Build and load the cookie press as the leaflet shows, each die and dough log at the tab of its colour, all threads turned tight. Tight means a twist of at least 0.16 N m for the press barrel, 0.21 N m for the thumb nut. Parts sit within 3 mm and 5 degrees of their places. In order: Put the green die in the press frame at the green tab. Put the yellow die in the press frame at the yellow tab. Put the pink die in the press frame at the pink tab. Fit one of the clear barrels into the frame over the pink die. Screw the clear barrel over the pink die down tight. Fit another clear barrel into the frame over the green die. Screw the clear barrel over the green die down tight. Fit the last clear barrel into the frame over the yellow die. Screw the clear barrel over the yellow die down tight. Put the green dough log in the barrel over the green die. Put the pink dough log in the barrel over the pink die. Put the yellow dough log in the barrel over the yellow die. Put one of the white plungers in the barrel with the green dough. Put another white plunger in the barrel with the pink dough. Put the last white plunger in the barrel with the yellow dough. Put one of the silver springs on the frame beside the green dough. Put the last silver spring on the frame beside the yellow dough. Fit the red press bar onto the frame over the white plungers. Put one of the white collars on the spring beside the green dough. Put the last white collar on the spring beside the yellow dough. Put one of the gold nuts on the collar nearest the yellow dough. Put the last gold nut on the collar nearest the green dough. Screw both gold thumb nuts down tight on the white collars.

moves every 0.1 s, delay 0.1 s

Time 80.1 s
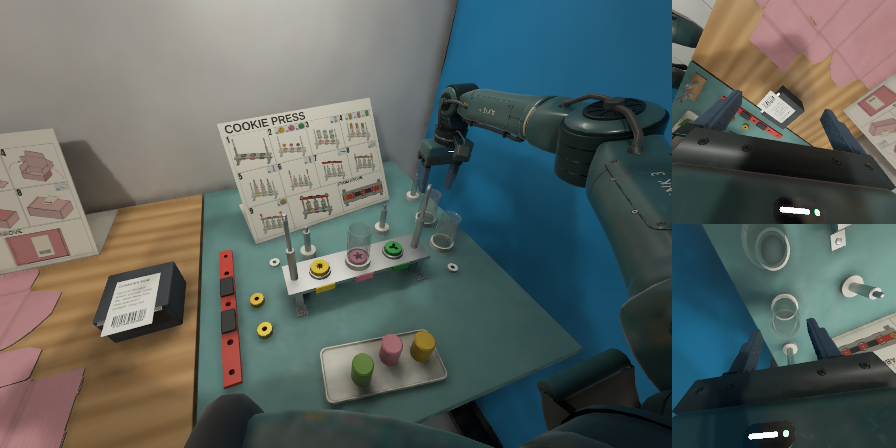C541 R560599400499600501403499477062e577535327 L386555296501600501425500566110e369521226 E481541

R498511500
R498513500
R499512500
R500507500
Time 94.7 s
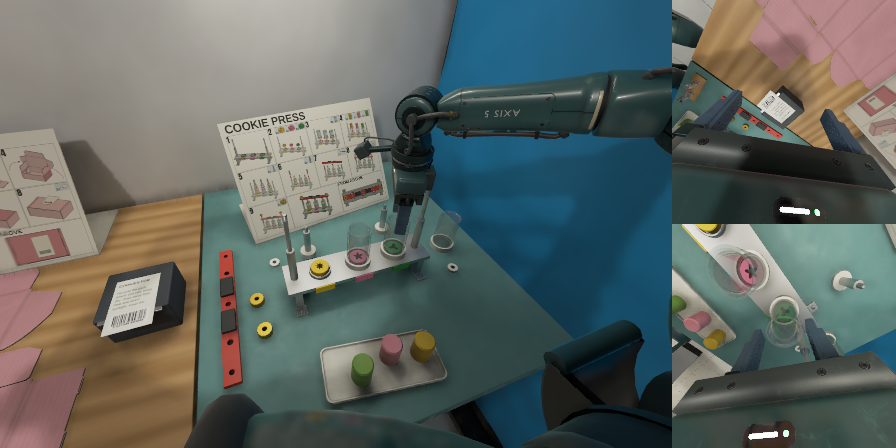C541 R529590357499600501500499600058e593521317 L386555296501600501425500566110e369521226 E481541

R500500500500446500500
R500500500500445500500
R500501500500445500500e501502500
R500500500500444500500
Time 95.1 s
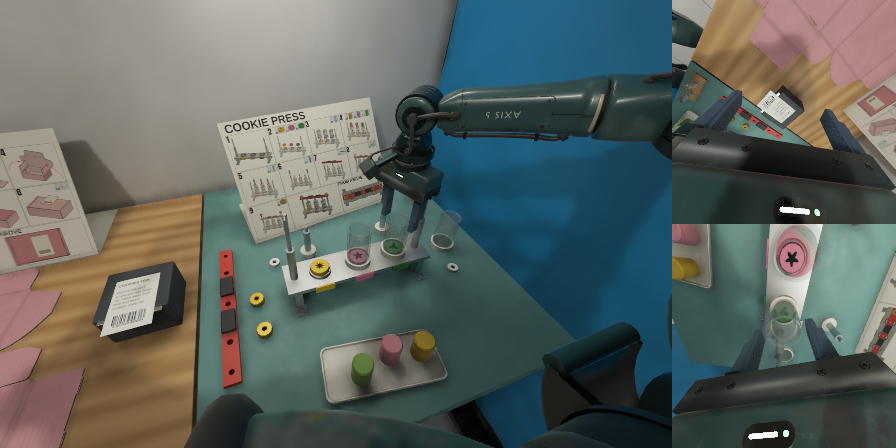C541 R529589357499600501426499568058e593523317 L386555296501600501425500566110e369521226 E481541

R500500500500445500500
R500500500500445500500
R500500500500445500500e500500500
R500500500500445500500
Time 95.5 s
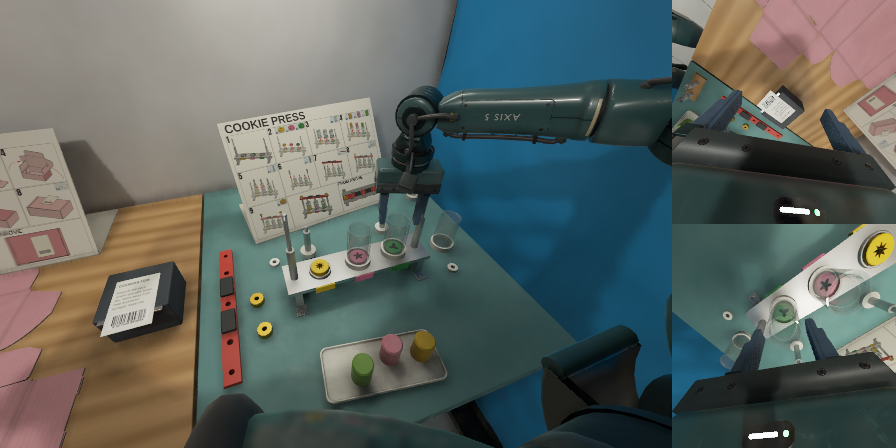C541 R529590357499600501400500491058e593524318 L386555296501600501425500566110e369521226 E481541

R500500500500445500500
R501500500500444500500
R500500500500445500500
R500500500500445500500e500500500
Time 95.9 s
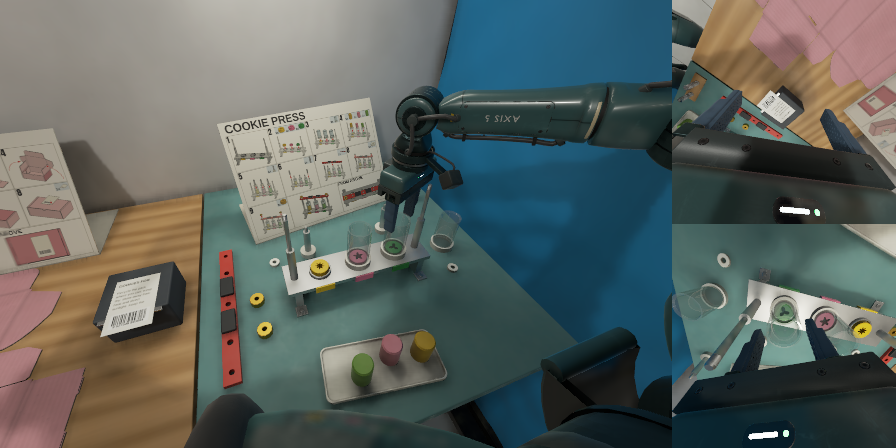C541 R529590357500600501440501420058e594525318 L386555296501600501425500566110e369521226 E481541

R500500500500445500500
R500500500500444500500
R500500500500448500500
R500501500500468500500
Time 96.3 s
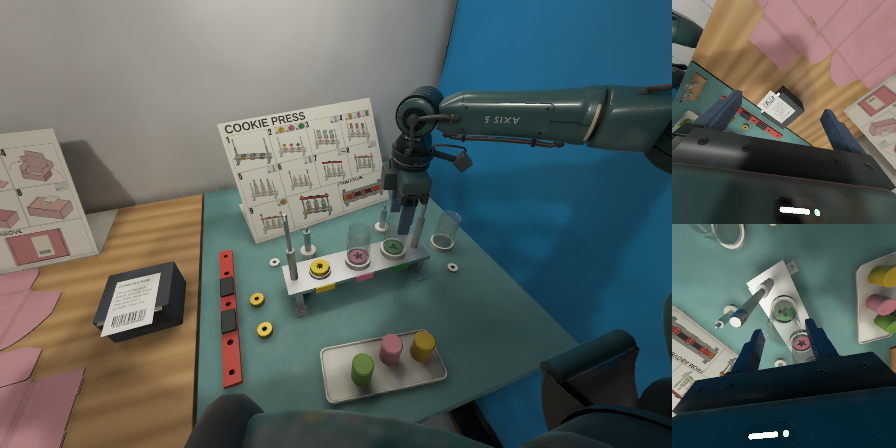C541 R529590357499600501518502402058e594526318 L386555296501600501425500566110e369521226 E481541

R500500500500489500500
hold
hold
R500500500500500500483
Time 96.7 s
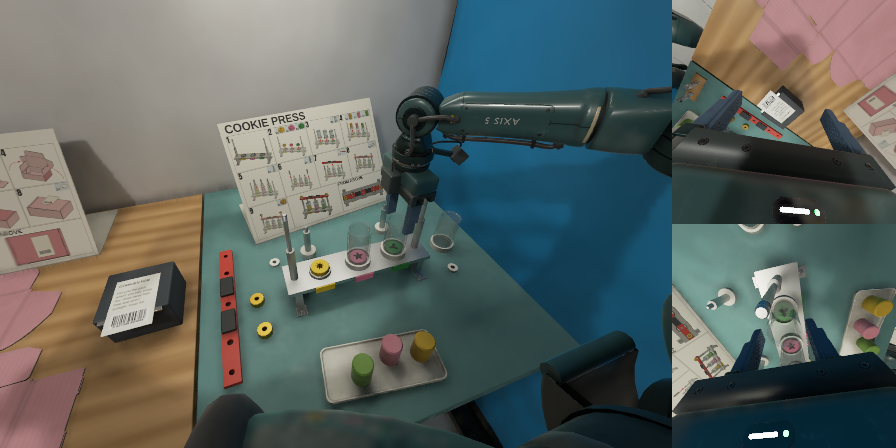C541 R529590357499600502536502407058e594527318 L386555296501600501425500566110e369521226 E481541

hold
hold
hold
R500500500500504500500
